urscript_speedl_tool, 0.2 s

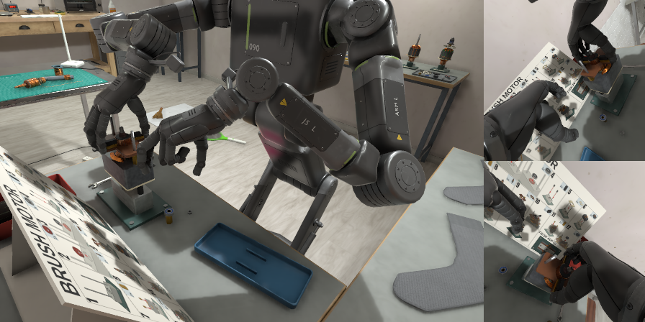R -235 306 565, 1 100 3, -70 3 -71, 84, tips 14 -2 124, 21 97 125, 4 97 125, -13 91 121, -28 93 108. L -109 306 465, -20 98 -5, 95 21 25, 77, tips 15 -2 124, 23 -92 125, 6 -96 125, -10 -40 66, -21 -39 60. Base. Camera 1303, 3 52 85, 100 -6 0

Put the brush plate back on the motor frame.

speedl(in_tool([0.000, 0.000, 0.000, 0.00, 0.00, 0.00]), a=5) # right
rq_move(24) # right
set_thumb([0.000, -0.010, -0.001]) # right
set_index([0.000, 0.011, -0.001]) # right
set_middle([0.000, 0.010, 0.000]) # right
set_ring([0.000, 0.014, 0.000]) # right
set_little([0.000, 0.007, -0.006]) # right
speedl(in_tool([0.095, 0.009, 0.165, -0.57, -0.06, -0.29]), a=5) # left
rq_move(109) # left
set_thumb([0.000, -0.045, -0.001]) # left
set_index([0.000, 0.046, -0.001]) # left
set_middle([0.000, 0.045, 0.000]) # left
set_ring([0.000, 0.000, 0.000]) # left
set_little([0.000, 0.000, 0.000]) # left
set_base([0.000, 0.000, 0.00])
